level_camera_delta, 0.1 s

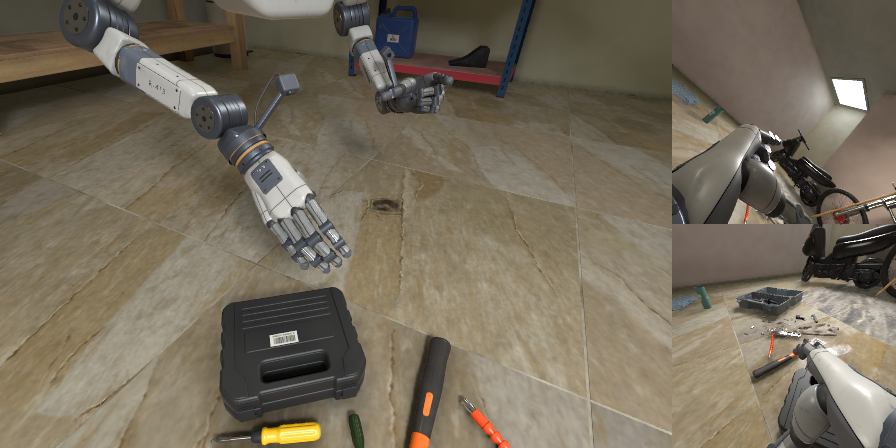R -2 305 430, 60 78 16, 29 -3 -96, 96, tips 15 -36 106, 21 130 107, 4 131 108, -13 131 104, -30 123 86. L 152 164 673, -39 -15 -91, -89 33 32, 72, tips 15 12 123, 15 -106 124, 6 -44 75, -10 -40 66, -21 -39 60. Camera 490, 1 57 82, 100 -2 0

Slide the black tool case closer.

R480510471493501521500t500500500m500500500r500500500l499501498 L500500500500500500499t500500500i500500500m500501501r500500500l500500501
